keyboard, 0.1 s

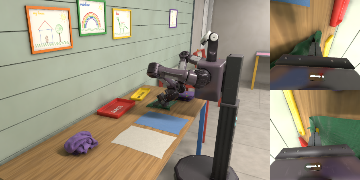R 241 679 1852, -75 57 33, 50 82 -29, 2. L 169 680 1723, -64 58 51, -49 -82 30, 2. Base. Camera 1486, 0 31 95, 100 0 0

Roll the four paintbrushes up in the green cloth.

R> x2 L> z3
